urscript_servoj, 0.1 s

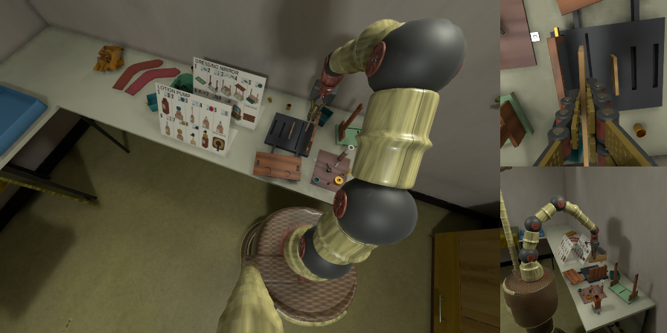R joints 8 17 30 87 1 46 15, 614 -82 248, -1 1 -100, 41 91 0, 4. Torso joints 318. Base. Head 2 67. Camera 37 193 986, 39 1 -92, 3 -100 0
servoj([0.1458, 0.3021, 0.5213, 1.5119, 0.0101, 0.8081, 0.2666])
rq_move(246)
set_torso([0.318])
set_base([0.000, 0.000, 0.0000])
set_head([0.0278, 1.1659])

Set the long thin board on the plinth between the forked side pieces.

servoj([0.1962, 0.2982, 0.4732, 1.4706, 0.0092, 0.9016, 0.3484])
rq_move(255)
set_base([0.000, 0.000, 0.0001])
